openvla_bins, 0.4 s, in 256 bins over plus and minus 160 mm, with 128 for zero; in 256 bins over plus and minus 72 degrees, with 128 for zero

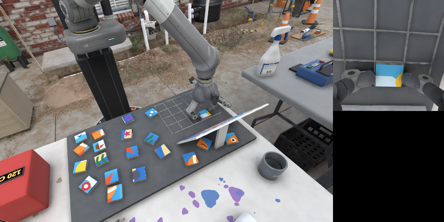R 175 10 792, 12 71 69, 88 -39 25, 42, tips 0 -34 158, 30 121 160, 0 32 161, -30 121 160. Base. Camera 590, -8 -72 -69

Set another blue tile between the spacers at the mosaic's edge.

124 119 118 129 127 128 84 128 125 129 128 129 126 128 131 129 128 129 126 128 128 128
